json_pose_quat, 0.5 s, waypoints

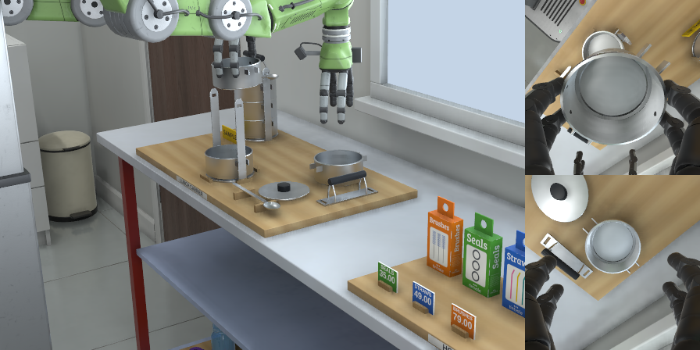R 624 -94 181, 0 0 -100, 67 74 0, 120, tips 18 -68 147, 18 68 147, -18 68 147, -18 -68 147. L 472 79 269, 1 -1 -100, 72 69 0, 100, tips 19 60 148, 18 -57 148, -18 -56 147, -18 59 147. Base. Camera -409 -1628 678, 45 83 -33, 87 -49 -4
{"right": {"position": [0.624, -0.094, 0.181], "rotation": [0.000, 0.361, 0.933, 0.001], "gripper": 0.120, "thumb": [0.018, -0.068, 0.147], "index": [0.018, 0.068, 0.147], "middle": [-0.018, 0.068, 0.147], "ring": [-0.018, -0.068, 0.147]}, "left": {"position": [0.472, 0.079, 0.269], "rotation": [0.006, 0.394, 0.919, -0.001], "gripper": 0.100, "thumb": [0.019, 0.060, 0.148], "index": [0.018, -0.057, 0.148], "middle": [-0.018, -0.056, 0.147], "ring": [-0.018, 0.059, 0.147]}, "base": [0.000, 0.000, 0.000]}

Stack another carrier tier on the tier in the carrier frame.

{"right": {"rotation": [-0.002, 0.361, 0.932, 0.001], "thumb": [0.018, -0.069, 0.147]}, "left": {"position": [0.442, 0.080, 0.263], "rotation": [-0.001, 0.441, 0.897, 0.001], "gripper": 0.086, "thumb": [0.019, 0.055, 0.149], "index": [0.018, -0.047, 0.149], "middle": [-0.018, -0.044, 0.148], "ring": [-0.018, 0.044, 0.148]}}
